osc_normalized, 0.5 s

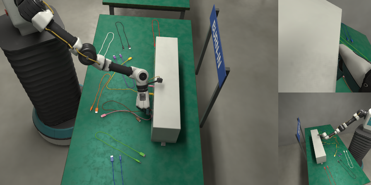R 404 -658 38, 19 -17 -97, -56 -83 4, 0, tips 14 39 104, 18 58 107, 6 46 62, -10 43 56, -22 42 51. Base. Camera -48 -1307 1344, 29 50 -82, 88 -47 3

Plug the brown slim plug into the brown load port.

[-0.003, -0.006, 0.012, 0.050, 0.101, -0.013, 1.00, 0.000, 0.000, 0.000, 0.000, 0.000, 0.000, 0.000, 0.000, 0.000, 0.000, 0.000, 0.000, 0.000, 0.000, 0.000, 0.000, 0.000, 0.000]
